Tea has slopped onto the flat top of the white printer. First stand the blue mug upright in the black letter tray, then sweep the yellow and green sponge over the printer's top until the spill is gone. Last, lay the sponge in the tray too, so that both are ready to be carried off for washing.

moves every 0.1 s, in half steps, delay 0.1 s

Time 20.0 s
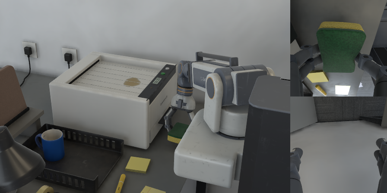C528 R656630634500600500408500538126t500425646i512574647m488574647e653578611 L530720603488597477589500454049t500533645i512467646m488467646e543653593

L500390526500496500500m500505500
L498390530t500494499i500505500m500505500
L496392534500496500500t500494499m500506499
L491392537i500505499
L482396542t500494499
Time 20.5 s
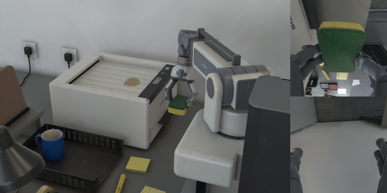C528 R656630634500600500408500538126t500425646i512574647m488574647e653578611 L529692611489597477590500457046t500532645i512468646m488469646e542632600

L472402549498498501500i500505499
L460412557498496501500t500494499
L448426562500496500500
L434444567500496500500t500494499
L424464570
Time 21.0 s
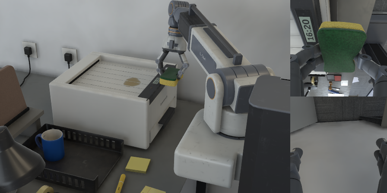C528 R656630634500600500408500538126t500425646i512574647m488574647e653578611 L518672626489597476591500459045t500531645i512469646m488469646e531615617

L419486569500496500500
L417506568t500494499
L420526561
L426544555501498502500
L443550541i500505499m500505499
